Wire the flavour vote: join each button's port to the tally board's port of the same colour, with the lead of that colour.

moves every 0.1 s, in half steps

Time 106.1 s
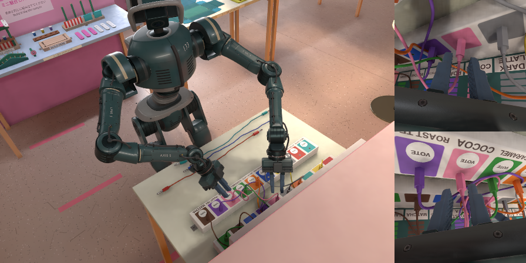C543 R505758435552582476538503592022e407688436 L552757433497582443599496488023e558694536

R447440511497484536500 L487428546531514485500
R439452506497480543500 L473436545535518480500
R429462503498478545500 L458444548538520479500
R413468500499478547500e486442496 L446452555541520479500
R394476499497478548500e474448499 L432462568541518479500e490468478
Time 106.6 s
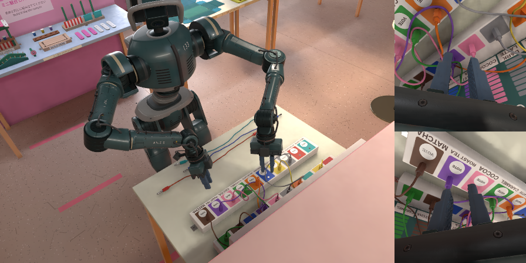C543 R485746436522595480516517597022e404671433 L543741447506596472594485469023e561679534

R380484498497478548500e462458501 L422472578538518479500e488458475
R367492499497478548500e452472504 L415486586538520479500e483458470
R361496497496478546500e449476508 L412492588539520480500e471470461
R358502497497478548500 L409502592541518479500e465488458
R360504496497478548500 L411504591541518479500e458490453
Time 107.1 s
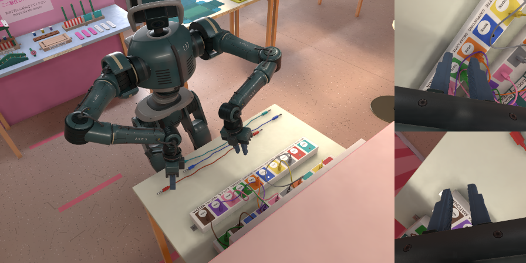C543 R450744435485596477487521597022e391663434 L521738470524597504583482448023e556671526

R361512497495478549500 L411514591541520479500
R362520499495478549500e449516510 L413526590538520479500
R373528498497478548500e462530510 L420540582538518479500e427514442
R386538497497478548500 L428550572539518480500e408504437
R407546497496478546500e503540498 L444558559539518480500e403514444
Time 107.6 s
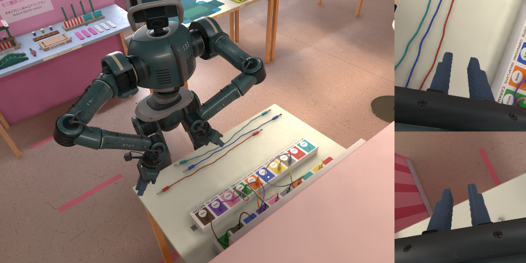C543 R419750435456584468462515591022e381667437 L501746490543586528571488430023e538673511

R427548500496478546500e520548495 L457562547537518480500e404536455
R450544501496482541500 L468558534533516481500e418554472
R469534499496484534500 L479546521528514484500
R487524501498488524500 L490534510519510489500
R494518501500492516500 L496524505512506493500e472534499
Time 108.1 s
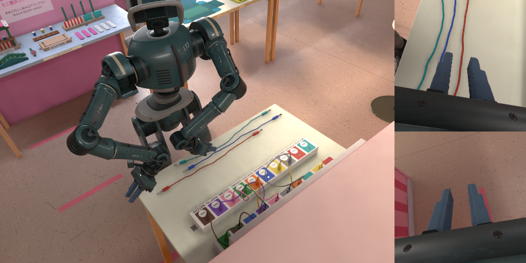C543 R407761435436563456444501583022e390677435 L494760498561567543559499419023e518684504

R498510501499496507500 L500514500507504496500e491526505
Le497512502
hold
hold
hold
B500503500
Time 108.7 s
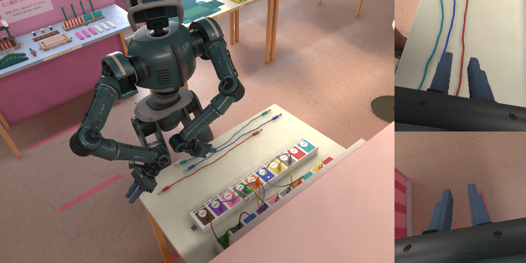C543 R407762435435562456444500583022e392678435 L494762498562565544558500418023e516687505

B500508500
B500513500
B500518500
B500523500
B500528500
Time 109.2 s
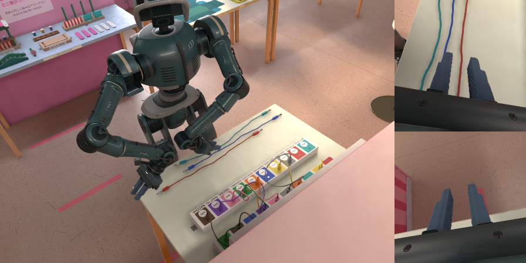C543 R413762439435562456444500583022e398678439 L500761502562565544558500418023e523687509

B500531500
B500534500
B500535500
B500536500
B500537500
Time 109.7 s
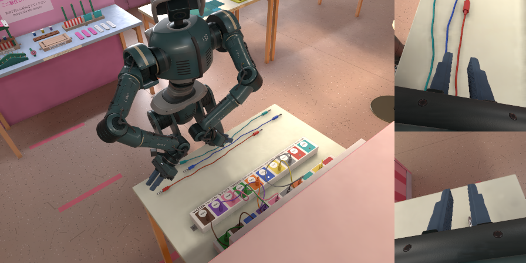C543 R428762450435562456444500583022e413678450 L515761513562565544558500418023e537687520

B500537500
B500535500
B500532500
B500529500
B500525500
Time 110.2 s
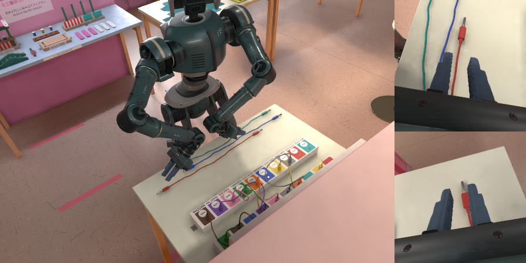C543 R443762460435562456444500583022e427678460 L530761523562565544558500418023e552687530

B500521500
B501516500
B501511500
B500506500
hold
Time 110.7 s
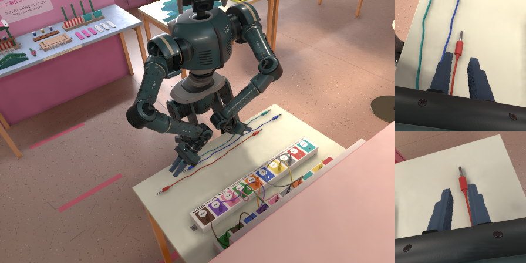C543 R449762465435562456444500583022e434678465 L536762528562565544558500418023e559687535

hold
hold
L500500500
hold
hold
R497502499 L503500501
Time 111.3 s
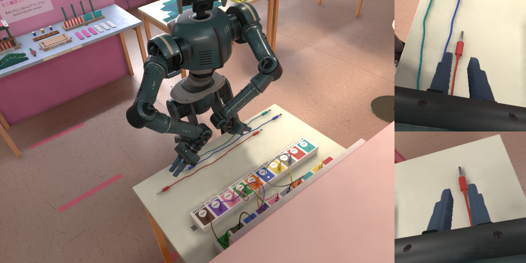C543 R449762465435562456444500583022e434678465 L536761528562565544558500418023e559687535

R489506492 L514502508
R477512483500498500500 L528508517
R467526477500496500500e466514510 L540520526
R462540473e454532516 L544534530
R467550477500498500500e464542518 L537552525501502502500
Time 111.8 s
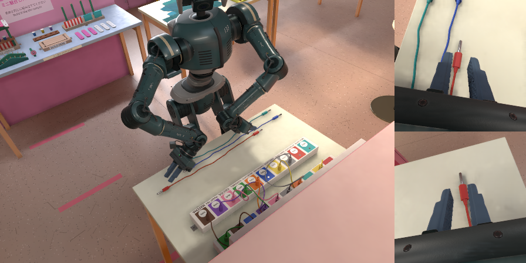C543 R444766461436562455442500582022e427681467 L542764532562565544558500418023e566688537

R478554485500498500500e479544516 L525560516
R489546492e497538511 L514554508
R496534497500498500500 L505540502
R501520502 L499524498
R501510502 L500512500
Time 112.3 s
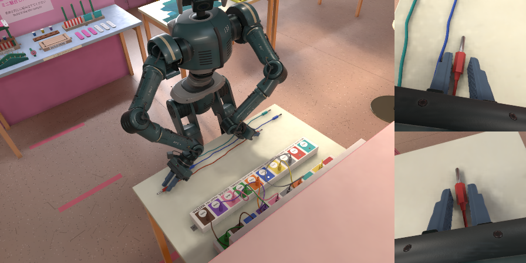C543 R440778458436562454441500581022e426689469 L547778535562565544557501418023e565695539

L500504500
hold
R500500500500500500478 L500502500500500500477
hold
hold
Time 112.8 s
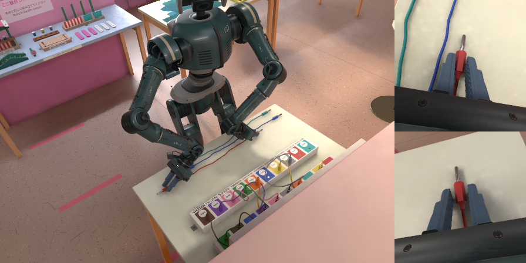C543 R440778458436562454441500581022e426689469 L547778535562565544557500418014e565695539

hold
hold
hold
hold
hold
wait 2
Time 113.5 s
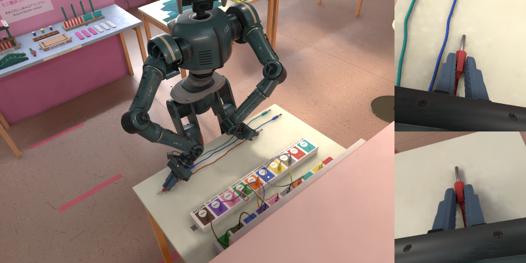C543 R440778459436562454441500581013e426689469 L547778535562565543557500418013e565695539

R507484501500506496500 L498486497495496503500
R515466503500512488500 L495470491490490508500
R530450504503520480500 L504452482484484511500
R543442503501526474500 L514440476480478513500
R562430504500530470500 L529428470474476515500e573432519
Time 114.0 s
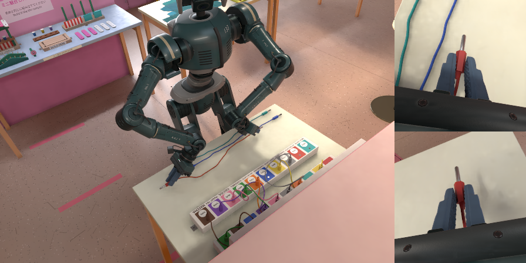C543 R446769459440571463453506588013e421683469 L548769531552574542566496425013e574687540

R579422506500532468500 L537422463472474516500e575424527
R593422510500530468500 L543424458474474515500
R601428512500528470500 L548428455475478512500
R607436516499524473500e548482483 L552434453476482511500
R611442518497522474500e558480481 L553442452476484511500
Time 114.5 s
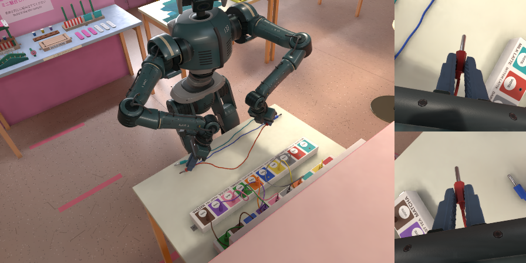C543 R470749462454585477481516597013e426677467 L560749520534589531581489442013e592670550

R616448520497520474500 L553450452478484510500
R620456522498518476500 L555456451479486507500
R623462523498516476500 L557462450479486507500
R623468523496516477500 L558468447477488508500
R623472523496516477500 L559474449477490508500
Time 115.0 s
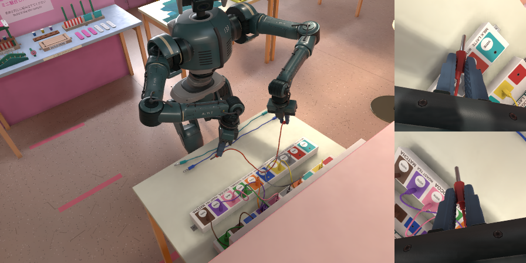C543 R502737468470593480502521598013e446675464 L574738507523596515589486457013e601664559

R624478525497514474500e585496505 L559480449477490508500e518490524
R625484527497514474500e584498510 L559484449477490508500
R627490527495512475500e587500516 L559488449476492506500
R627494527494510473500 L559494449476492506500
R627494527494510473500 L559494449477494508500
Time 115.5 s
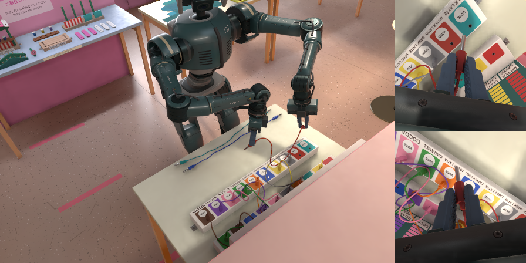C543 R536733475489597480519522596013e470675467 L590734493515599496593485467013e605664565

R626494528497510474500 L559494449477494508500
R626496528496508472500 L557496450475496509500
R627496527494508469500 L560496451473498508500
R628500529495508466500e567506543 L560498451469498510500e509518516
R621512528496506461500e554514539 L557510454465500515500e513526523
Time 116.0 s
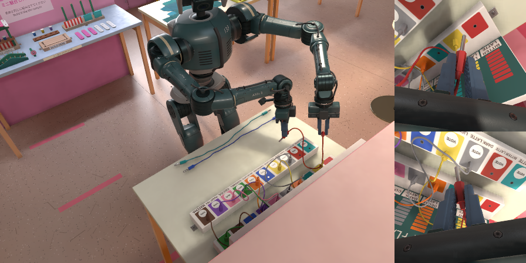C543 R570732483513596476533518593013e491677477 L606733479506596473596487474013e607669568

R609526526495506455500e533530530 L554526461460502518500
R579550518496504452500e499546510 L545548475459504521500
R545570511498502451500 L533566489459506521500
R514580504499500457500 L519578501465506520500
R495582498500498468500 L508578507472504516500
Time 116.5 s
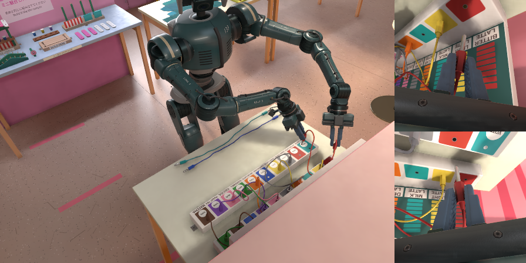C543 R589746488549583474541504591013e491690480 L616746474488581442596496474013e610685578

R490568499501498481500 L504562507484502509500
R495546498 L502544503
R497522499 L497522499
R497510499500500500500
hold
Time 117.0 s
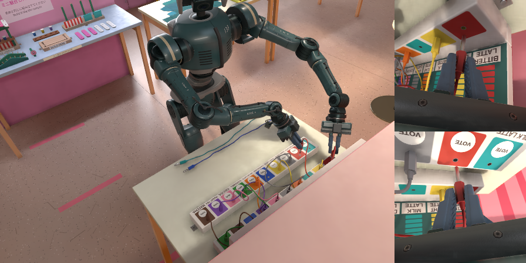C543 R587756488556579475541500591013e486698481 L617756474484576436596498473013e608694579

hold
R500504500 L498506501
R500508500 L496510500
R500512500 L496514500
R500514500 L497514499
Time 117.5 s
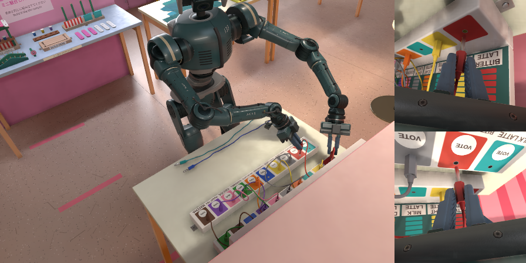C543 R587758488557579475541500591013e486699481 L616758474484576437596498473013e607695579

R500516500 L500516500
R500516500 L500514500
R500510500 L500510500
hold
hold
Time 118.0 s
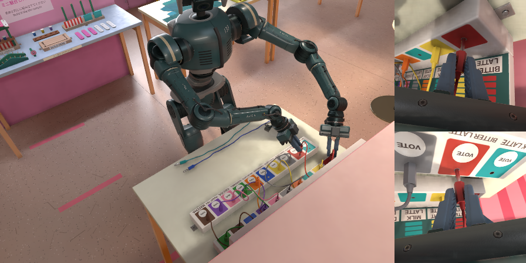C543 R588761488557578475541500591013e486700482 L616761474484576436596497473013e606696578

hold
R497512499 L499512503
R497524499 L499524503
R496532497500502504500e507506508 L498532505503500501500
R496536497 L498538508505502502500
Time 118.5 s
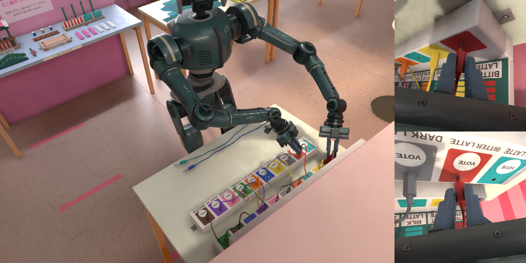C543 R588764488557578475541500591013e486702483 L616764474484575436596498473013e605698578

R494536497501502506500 L497544511509502500500
R491540496 L495552512e489510488
R488538495502502508500 L494558515511502499500
R488538495503502510500 L495560516513502499500
R488540495
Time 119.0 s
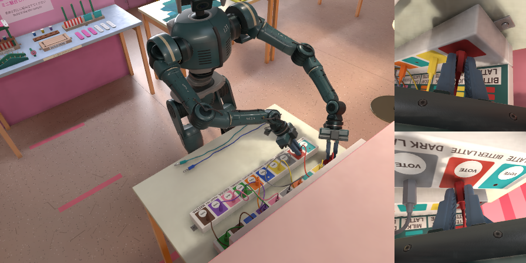C543 R588767488557578474541500591013e487703484 L616767474484574435597498474013e604699576

L494548515513504499500
hold
hold
R485546494504504511500
R483550494
R483552494
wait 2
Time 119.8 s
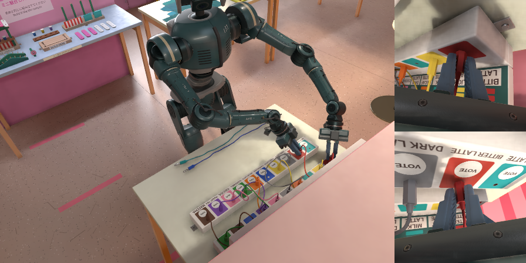C543 R588767488558577474541500591013e487703484 L616767474484575435596498473013e603700576

R493524495502500508500 L496520509509502500500
R499502498500498504500 L497500502504502500500
R502496499 L497496499503502501500
hold
hold
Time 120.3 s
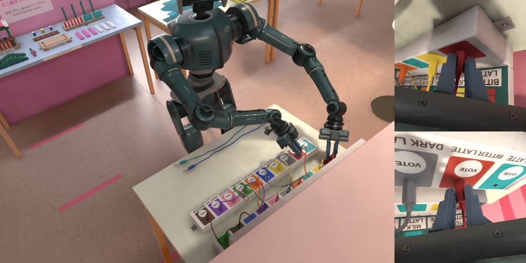C543 R588767488556579475541500591013e487703484 L616767474484575436596498473013e604699577

R500496500499500498510 L498496501500500500510
R500496500499500498509 L498496501500500500509
hold
hold
R498500501 L501498502
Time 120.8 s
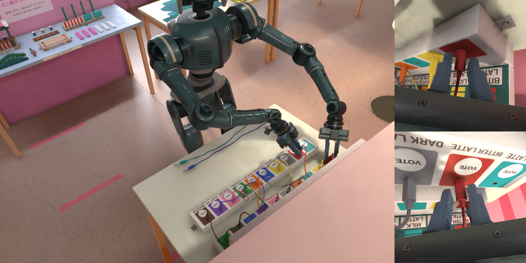C543 R588766488557578475541500591022e487703484 L616766474484575436596498473022e604699577

R489486504 L502484512
R477468508500498504500e486478478 L505468525503502496500
R465448515500494512500e488460470 L507448537510504492500
R455438518498490522500 L505432545518508488500
R446444514497484531500 L493430550527510483500e531424522
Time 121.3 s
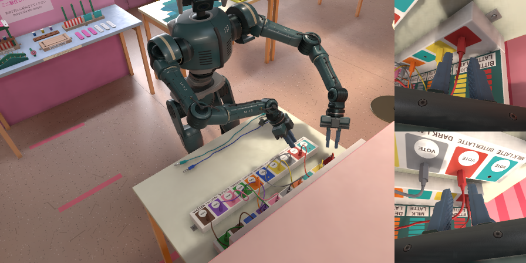C543 R581756491551583476537504593022e484695478 L617755482486580442595495470022e611690584

R439454509496480541500 L482436549534512479500
R428464506496478546500 L470446553536514475500
R415470504498478545500 L461454561536514475500
R398476502497478543500 L449462572536514475500
R382482502497480543500e466462476 L442470581535514476500e502454503
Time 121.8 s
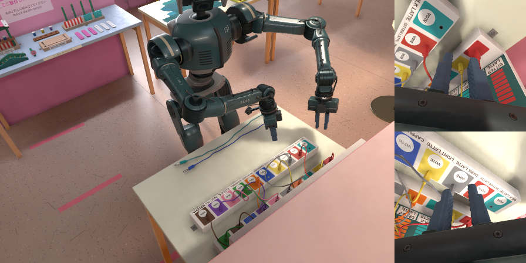C543 R556745492518596479511519598022e480683472 L607740500503596474588485454022e615673587

R373490502496480541500e460468477 L437482588536514478500e504460503
R368496502496480541500e456474479 L435490589534514479500e499470498
R368502502497480540500e455480481 L433498590534514479500e497478490
R368502501497482540500 L432502591534512479500
R368506501497482540500 L432506591533512477500
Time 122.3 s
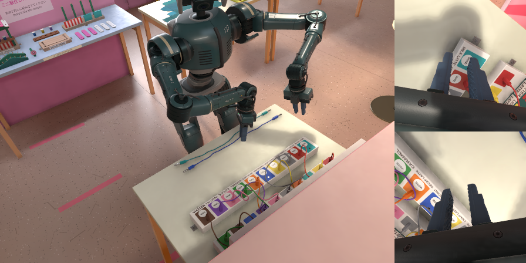C543 R522744492487596476486522597022e468676467 L590739524522598502578483440022e615666587

R368510502496482541500 L434512592533512477500
R368518502496480541500 L436524591534512479500e480504447
R373528502497480540500e468508495 L437534588534512479500
R379540501497480543500e481514499 L440548582536514478500
R389550502495480544500e497524504 L443562575537514477500e455560415
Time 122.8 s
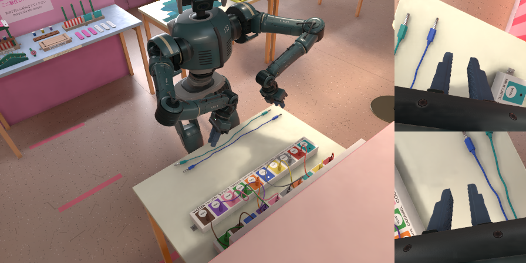C543 R488751493458585467462516591022e459677465 L574747547544586526567488426022e609668572

R408560503495480544500 L454574565537514477500
R428558502497480543500 L464574550535514476500
R450552501496482539500 L474566535531512478500
R468542500497484531500 L483554523526510481500
R484530500497488523500 L492540511520508487500
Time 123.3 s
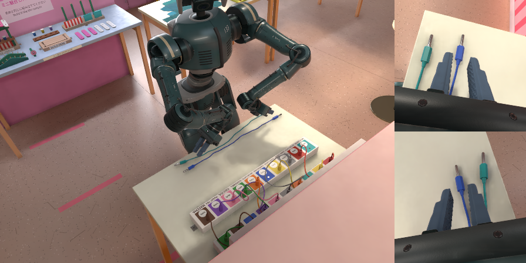C543 R473764493438565456444502583022e465688468 L567764558563565542557498418022e594687555

R494522501499492514500 L497528504512504493500
R499512503499496507500 L498514501505502497500
R501504502
hold
hold
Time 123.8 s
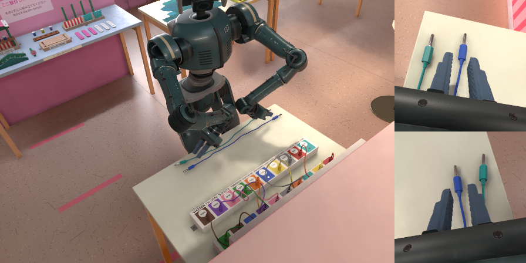C543 R473767493436562454441500581022e469692470 L567767558566562543555500417022e590691553

R490508487 L515508506
R480518477 L529516511
R471530468 L541530516500498500500
R470540466 L541542516
R480542477 L529542511
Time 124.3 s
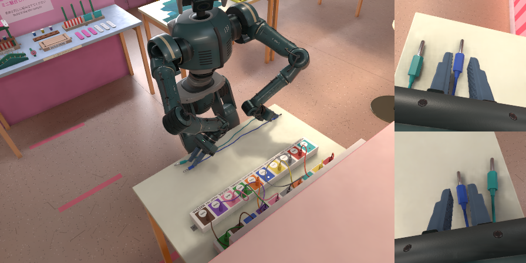C543 R467774486436562454442500581022e463692469 L575774561565562544556500417022e594693557

R492536490 L512534505
R499524498 L503522501
R500512500 L500512500
R500504500
L500502500
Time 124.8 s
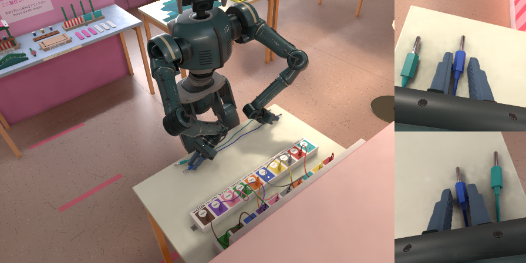C543 R467778486436561454442500581022e463695470 L576778561565562544556500417022e593695558

R500502500500502500478 L500502500500500500478
hold
hold
hold
hold
hold
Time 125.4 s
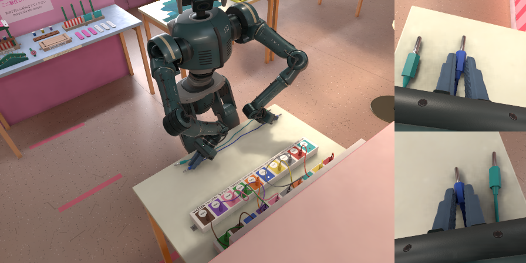C543 R466778486435561455442500582013e463695470 L576778562565561544556500417013e593695558

R508488498501504493500 L498488492495494503500e506484499
R515470498499512487500 L494470485490488506500
R520450491500522479500e472450479 L494452476482482508500
R522438478500528475500 L493440467475476509500
R530426463499532469500 L493428451472470511500
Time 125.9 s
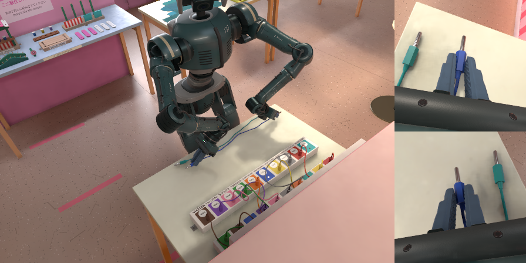C543 R470770485438569462452506588013e457686466 L575771558558569544564495424013e599687560

R537418452497536465500 L491418439469466510500
R547414441496536463500 L488414424466466510500
R555414430495534466500 L483416411466468510500e512446505
R560420423493532467500 L479422397466470510500e500450491
R566430417493530467500 L474430388468472509500
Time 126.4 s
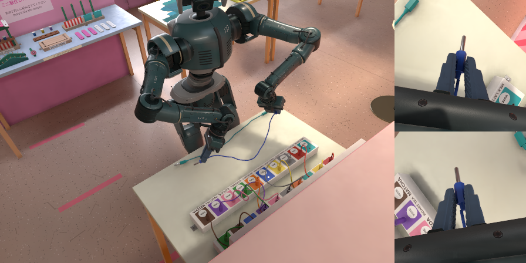C543 R484747468455586477490520597013e441670463 L570747535536587533586482452013e604672563

R570440413492528465500 L470442381467474507500
R572448407492526465500e498474501 L468452378465476508500
R574462403491526464500e509484500 L467462372463478507500
R577472404488524463500e520496498 L465474368462480505500
R579484403488522463500e524506498 L463484365462482505500
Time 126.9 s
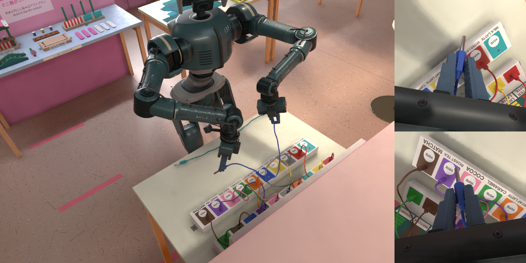C543 R503734443479596479522525594013e442665463 L562734502525596511595477480013e595668553

R580490401489520460500e529512498 L462492366460484506500
R578494402488518458500e527514499 L460494367457486508500
R576496407489516456500e522518499 L460496371455488509500
R564508418490514453500 L464508387453492510500
R551526431489512451500 L472524405451494511500
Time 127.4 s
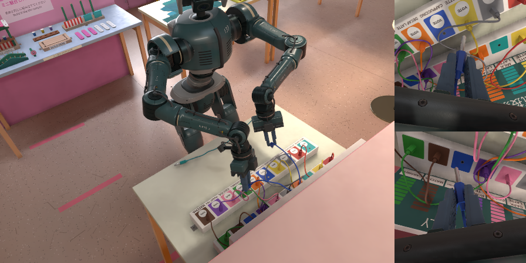C543 R523732418513595472546519586013e448669463 L551733468518595476598482501013e583671543

R530552451490508449500 L482548439450496514500
R513570470492506449500 L491568468451498516500e530556529
R498584488496504456500 L496582493458500514500e535560538
R492586498498502467500 L499584507468502513500
R493574504498500480500 L501570511482502508500
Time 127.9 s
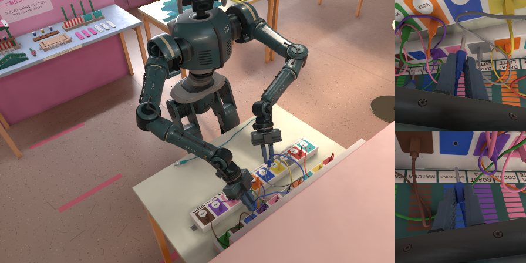C543 R527750410548581466556502583013e439683465 L549750459507581442600497508013e589686550

R496550505500500491500 L501548506
R499526503 L499524503
hold
R501502502 L500502500
hold
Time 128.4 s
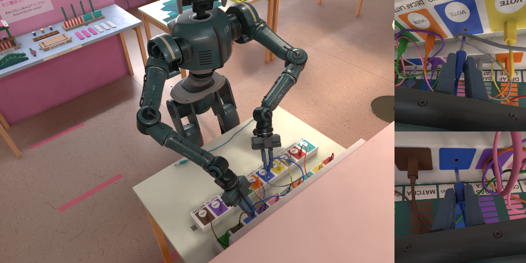C543 R527757410551579465556500583013e439687466 L549756460506579439600498507013e589690551

R499502503 L500502500
R499506503 L502506499
R500510504 L502512499
R502514503 L502514499
R501514502 L500514500
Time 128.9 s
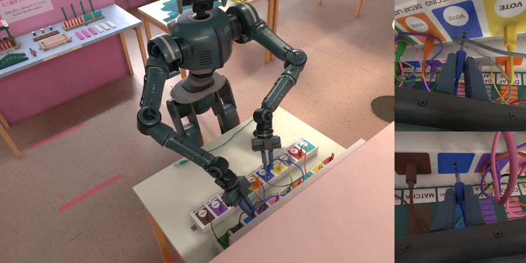C543 R527758411551579466556500583013e439688466 L549758460506579439600498507013e588692551

R500516500 L500514500
R500516500 L500516500
R500510500
hold
L500500500
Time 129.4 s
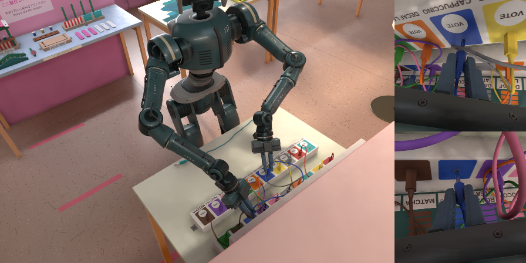C543 R527761411551579465556500583013e440689467 L549761460506579439600498507013e587693551

hold
R499504503 L500502500
R497512504 L501512502
R497524504 L501522502
R496534505502500503500e514506501 L502530503e494508497
R494540506505500504500 L502534503504498500500e491506496
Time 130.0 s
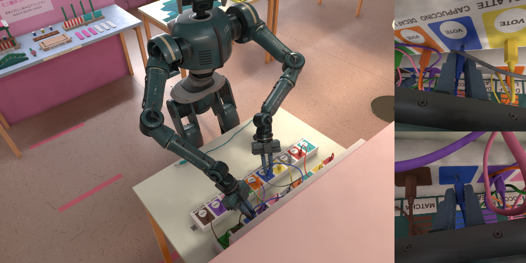C543 R527764411552578465556500583013e441691467 L549764460506579438600498507013e586695551

R490542508506500506500 L503536505
R490548510507500508500 L504546507509498500500
R488556511506500510500 L505544509
R486550512 L504538511
hold
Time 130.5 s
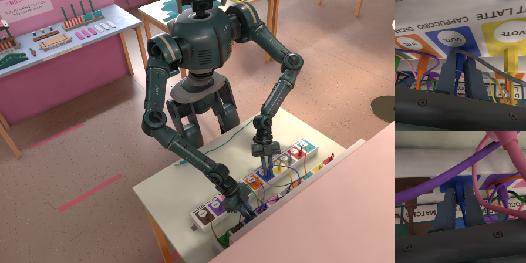C543 R527767411551578464557500582013e443692467 L549767460506578438600499508013e585696551

R486546512509498511500
L505540509
hold
hold
R493522508506498506500 L502520503508500498500
